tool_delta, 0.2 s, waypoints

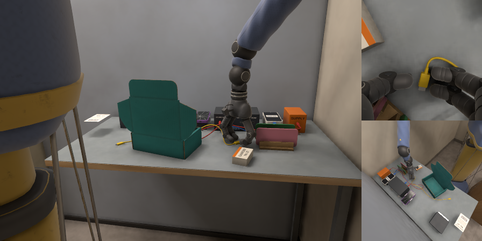R 208 389 888, 0 100 -1, -55 0 84, 26, tips 0 -25 159, 15 23 160, -15 24 160. Base. Camera 400, -1 31 95, 100 5 0

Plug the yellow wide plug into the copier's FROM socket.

R502505502500500508501t500499501i500500500m500500499 B500500500
